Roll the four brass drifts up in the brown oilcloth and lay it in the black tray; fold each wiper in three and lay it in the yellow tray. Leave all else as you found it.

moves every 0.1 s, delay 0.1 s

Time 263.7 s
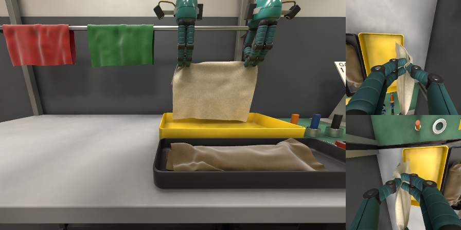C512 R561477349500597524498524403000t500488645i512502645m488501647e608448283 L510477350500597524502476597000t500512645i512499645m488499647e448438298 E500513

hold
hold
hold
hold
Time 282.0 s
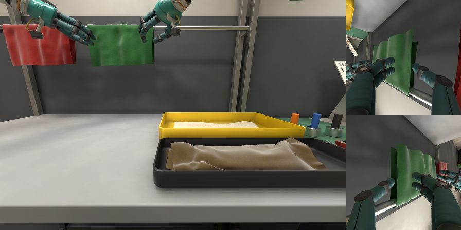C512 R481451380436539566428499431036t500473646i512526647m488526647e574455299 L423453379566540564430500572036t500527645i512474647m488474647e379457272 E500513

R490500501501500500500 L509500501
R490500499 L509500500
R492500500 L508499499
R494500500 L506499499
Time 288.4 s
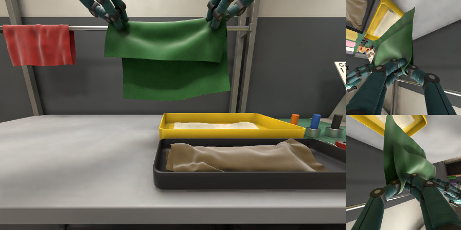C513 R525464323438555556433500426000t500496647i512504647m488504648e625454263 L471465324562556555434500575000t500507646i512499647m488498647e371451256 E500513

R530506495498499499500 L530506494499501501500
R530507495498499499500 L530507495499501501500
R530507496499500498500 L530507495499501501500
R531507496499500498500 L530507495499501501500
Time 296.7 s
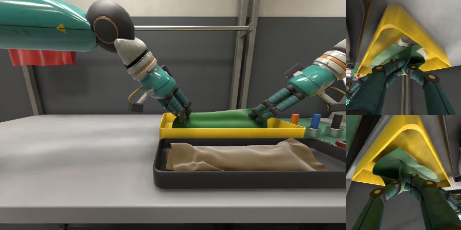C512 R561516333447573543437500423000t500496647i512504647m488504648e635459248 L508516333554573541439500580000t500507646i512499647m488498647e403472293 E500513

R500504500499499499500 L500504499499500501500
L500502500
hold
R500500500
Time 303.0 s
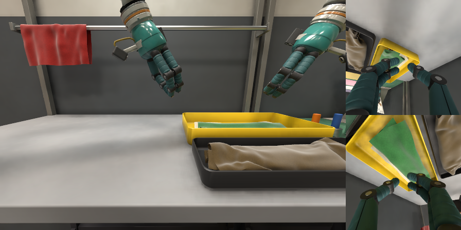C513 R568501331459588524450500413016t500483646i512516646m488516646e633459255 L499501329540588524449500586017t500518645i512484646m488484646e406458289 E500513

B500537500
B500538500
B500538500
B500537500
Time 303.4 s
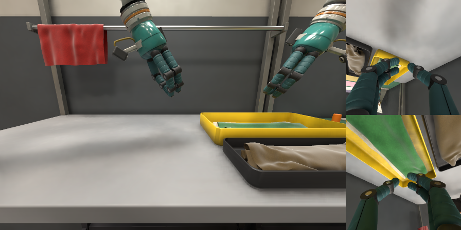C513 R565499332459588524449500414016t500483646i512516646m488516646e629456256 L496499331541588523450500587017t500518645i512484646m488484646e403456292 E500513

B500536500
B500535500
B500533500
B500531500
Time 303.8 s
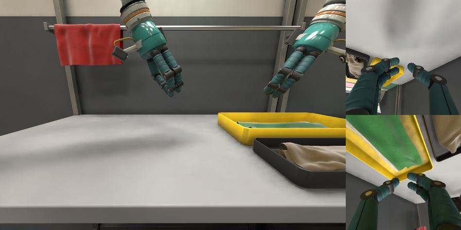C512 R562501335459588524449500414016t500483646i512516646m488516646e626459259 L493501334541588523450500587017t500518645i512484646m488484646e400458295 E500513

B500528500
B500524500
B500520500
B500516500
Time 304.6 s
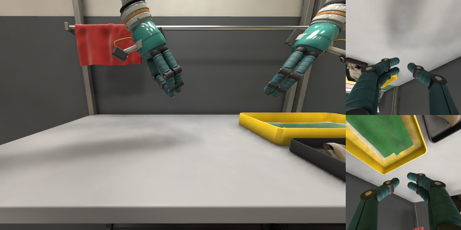C512 R566500336459588524450500413016t500483646i512516646m488516646e631458260 L497500334541588524449500586017t500518645i512484646m488484646e405458294 E500513

hold
R491495502501501501500t500492500i500508500m500508500 L492496502501499499500t500508500i500492500m500492500
R480490505502502503500t500490500i500510500m500510500 L481491505502498497500t500510500i500490500m500490500
R470484508503502505500 L470486509503498495500
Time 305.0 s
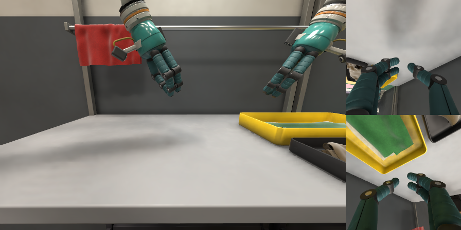C512 R564499337458587525449500414023t500479646i512519646m488520646e630458262 L495499335541588525448500586023t500521645i512480646m488481646e401457292 E500513

R464481509504503506500 L464482511504498494500t500504500
R461480510504504506500 L462481511504497494500
R460480511504503506500 L462481511504497494500
R461480511504503506500 L462482512504497493500
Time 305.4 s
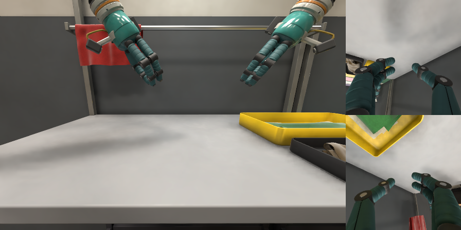C512 R551492340453583531445500416036t500473646i512526646m488526646e627459268 L482492338546583531446499584036t500527645i512474646m488474646e392457284 E500513

R461480511504504506500 L462482513504496493500
R461480512504504506500 L462482512504496494500
R461480512505503506500 L462482512504497494500
R461480512505503506500e480496520 L462482512505497494500
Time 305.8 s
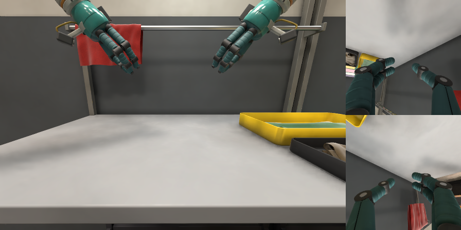C512 R534483345448577538441500419036t500473646i512526646m488526646e620459277 L466484344552576538441500581036t500527645i512474646m488474646e381457274 E500513

R461480512505503506500e479494519 L461482513505497494500
R462480512505503506500 L461483512505497493500
R462480512505503506500 L461483511505497493500
R461480512505503506500 L461483511506497493500
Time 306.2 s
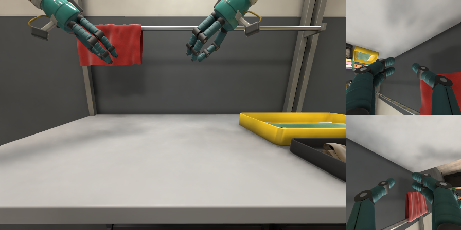C512 R517474350443569545438500422036t500473646i512526646m488526646e610457286 L450477349558568546438500578036t500527645i512474646m488474646e374456264 E500513

R461479512505503506500 L461483511506497493500e491494480
R462480512505503505500 L461483511506497493500e492496482
R462481513505503505500 L461483511506497493500
R461483515505503506500 L462485513506497493500
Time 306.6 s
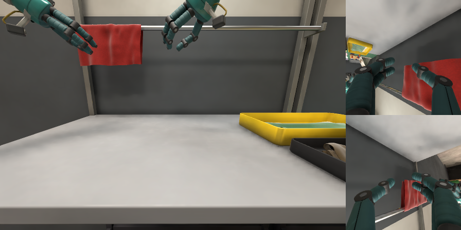C512 R498464356440560553434500425036t500473646i512526646m488526646e594455296 L431468354562555555434500575036t500527645i512474646m488474646e369455254 E500513

R461483516505503506500 L463484515506497493500
R461485518505503505500 L464485518506497493500
R462487520505502505500e465495510 L467486521506497494500
R466490520504502504500 L473489524505497495500
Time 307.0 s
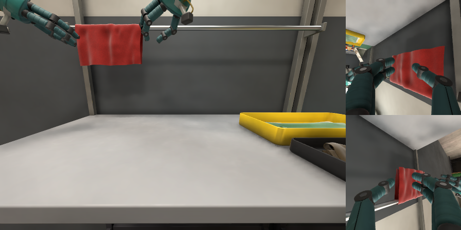C512 R481457364438551559431500428036t500473646i512526646m488526646e579453301 L415460361565544562431500572036t500527645i512474646m488474646e369457254 E500513

R472493518503501503500 L479491525504498496500
R479495515503501502500 L486494520503499497500
R486496511 L491496514502499498500
R493497505501500501500 L496498507
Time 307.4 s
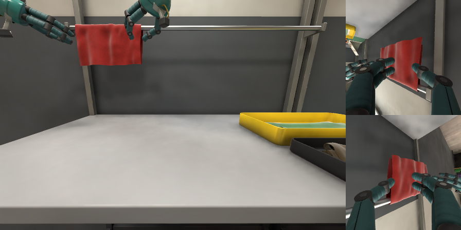C512 R469454371437546562430500429036t500473646i512526646m488526646e568452303 L407457370566536566430500571036t500527645i512474646m488474646e372460262 E500513

hold
R500501500
hold
hold
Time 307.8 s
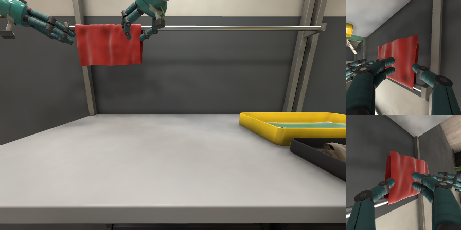C512 R468454372436546562430500429036t500473646i512526646m488526646e568453303 L406456371566536566429500571036t500527645i512474646m488474646e372460262 E500513

hold
R501500502 L500499503
R501500505501500501500 L500499505
R501500508 L501500507501500499500
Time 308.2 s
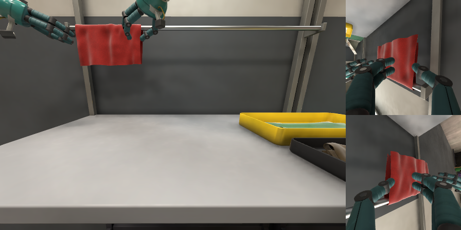C512 R468454372436545562430500429036t500473646i512526646m488526646e568453303 L406456372566536566429500571036t500527645i512474646m488474646e373460263 E500513

R501501510502500501500 L501500509
R500500510502500502500 L501499510501500499500
R500501510502501502500 L503499509501500499500
R500501510 L504498509501500498500
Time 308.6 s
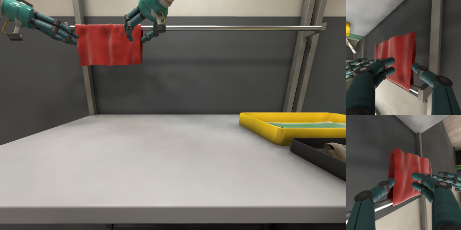C512 R468454376435542564430500429036t500473646i512526646m488526646e567454303 L406456376566534567429500571036t500527645i512474646m488474646e375461266 E500513

R499501510501500501500 L504498508501500498500
R496501509502500502500 L505499506502500499500
R494501508 L508499504
R492500504 L509499502
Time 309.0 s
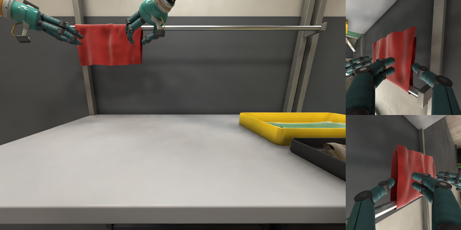C512 R467455381435539565429500429036t500473646i512526646m488526646e564456304 L409455379567531567429500571036t500527645i512474646m488474646e377462270 E500513

R491499501 L509499501
R491500500 L508500500
R492500500 L507500500
R494500500 L505500500
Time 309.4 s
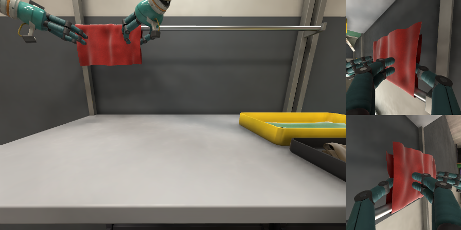C512 R464455381435539565429500429036t500473646i512526646m488526646e561455304 L412455379567531567429500571036t500527645i512474646m488474646e377462270 E500513

R496500500 L504500500
hold
R499500500
hold
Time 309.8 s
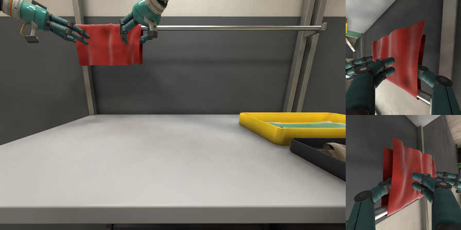C512 R462455381435539565429500429036t500473646i512526646m488526646e559455304 L414455379567531567429500571036t500527645i512474646m488474646e377462270 E500513

hold
hold
hold
hold
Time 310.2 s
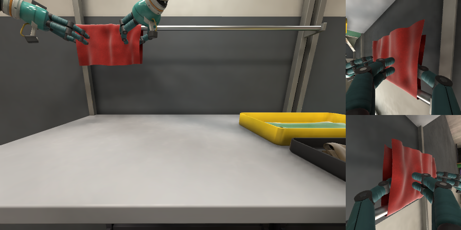C512 R462455381435539565429500429036t500473646i512526646m488526646e559455304 L414455379567531567429500571036t500527645i512474646m488474646e377462270 E500513

hold
hold
hold
hold
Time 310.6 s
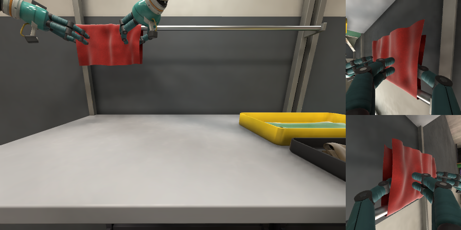C512 R462455381435539565429500429036t500473646i512526646m488526646e559455304 L414455379567531567429500571036t500527645i512474646m488474646e377462270 E500513

hold
hold
hold
hold
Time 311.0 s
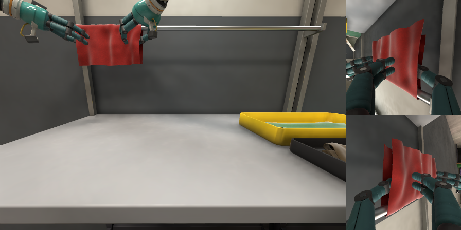C512 R462455381435539565429500429036t500473646i512526646m488526646e559455304 L414455379567531567429500571036t500527645i512474646m488474646e377462270 E500513

hold
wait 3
R502500502t500505500i500495500m500495500 L498500502t500495500i500505500m500505500
R504500503 L496501504
R505500504t500505500m500495500 L495501505t500495500
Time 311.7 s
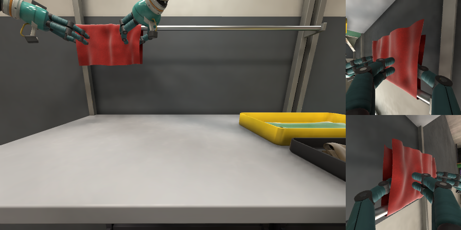C512 R462455381435539565429500429035t500474646i512525646m488526646e559455304 L413455379567531567429500571035t500526645i512475646m488475646e377462270 E500513

R505500504t500505500i500495500m500495500 L496500504t500495500i500505500m500505500
R505500505t500505500i500496500m500495500 L496500504t500495500i500505500m500504500
R505500504t500505500i500496500m500495500 L496500504t500495500i500505500m500504500
R503500503t500505500i500495500m500495500 L497500503t500495500i500505500m500505500
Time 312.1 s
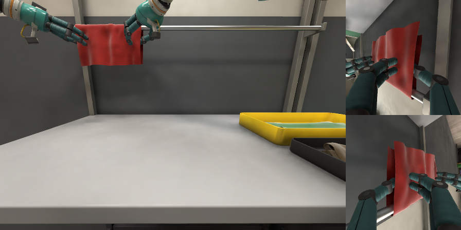C512 R464455383435539565429500429022t500481646i512519646m488519647e560456304 L411455381567531567429500571022t500520645i512481646m488481646e379462272 E500513

Rt500505500m500495500 Lt500495500i500505500
R500500500t500505500i500495500m500495500 Lt500495500i500505500m500505500
Rt500505500i500495500m500495500 L500500500t500495500i500505500m500505500
Rt500505500i500495500m500495500 Lt500495500i500505500m500505500
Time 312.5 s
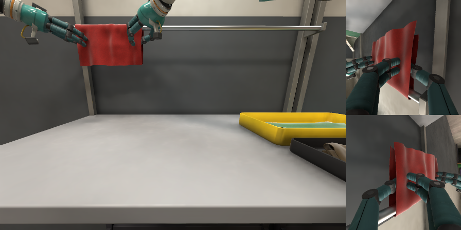C512 R465455384435539565429500429010t500486646i512514646m488514647e560456304 L411455382567531567429500571011t500514645i512486647m488486646e379462273 E500513

Rt500505500i500495500m500495500 Lt500495500i500505500m500505500
Rt500505500i500495500m500495500 Lt500495500i500505500m500505500
Rt500505500i500495500m500495500 Lt500495500i500505500m500505500
Rt500505500i500495500m500495500 Lt500495500i500505500m500505500
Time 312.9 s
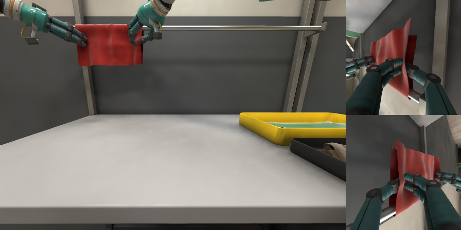C512 R465455384435539565429500429000t500492646i512509647m488508647e560456304 L411455382567531567429500571000t500508646i512492647m488491647e379462273 E500513

Rt500505500i500495500m500494500 Lt500494500i500506500m500506500
Ri500494499m500493499 Lt500498499i500507499m500507499
Rt500504498i500496498m500496498 Lt500496498i500504498m500504498
Rt500509496i500493497m500493497 Lt500491496i500507497m500507497
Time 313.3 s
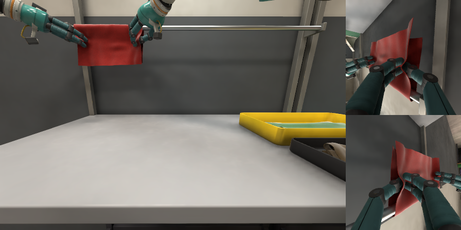C512 R465455384435539565429500429000t500494647i512507648m488506648e560456304 L411455382567531567429500571000t500507647i512494649m488493648e379462273 E500513

R500500499t500513494i500490496m500490495 L500500499t500486495i500509496m500509496
R500500493t500518491i500486494m500485493 L500500493t500481491i500514493m500513494
R500500485t500523487i500482491m500481490 L500500485t500477487i500518491m500518491
R500499476 L499499476
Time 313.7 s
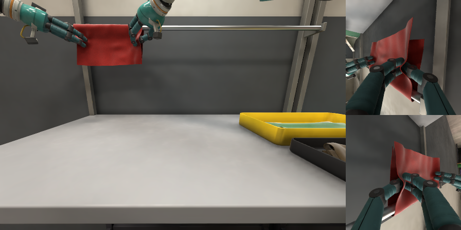C512 R465455383435539565429500429000t500495647i512506648m488506648e561456304 L411455381567531567429500571000t500505647i512494648m488494648e378462272 E500513

R500499469m500482491 L500497470499500501500i500518491
R501498466e519495497 L501494467498500502500
R502496466 L502492468497500503500
R503496467499499500500 L503494468497500503500
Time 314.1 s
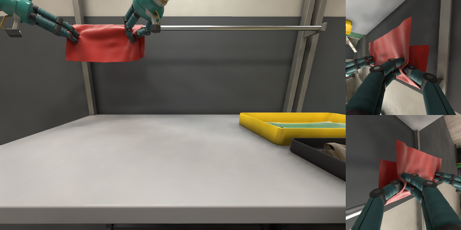C512 R466454371435539565429500429000t500496646i512504647m488505647e568455303 L411454369566533567429499570000t500504646i512495648m488495647e371460260 E500513

R504500467498499499500 L504498467497501502500
R505500467498499498500 L506499467497501502500
R506499467498499498500e514493496 L507499468497501503500
R509500467498499498500e516492495 L509500468497501503500
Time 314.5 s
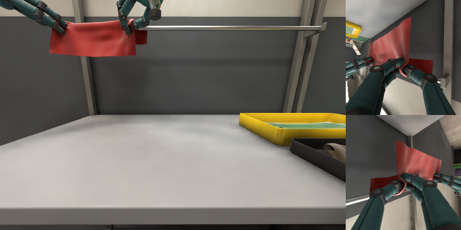C513 R468455357436541565429500429000t500496646i512504647m488505647e574456302 L414455357565539565429500571000t500504646i512495647m488495647e366455248 E500513

R511500468498499498500 L511500469497502502500
R513500470498499498500 L514499470497502502500
R517501473497499498500 L518501473497501503500
R523502478497499498500 L523502478498501503500
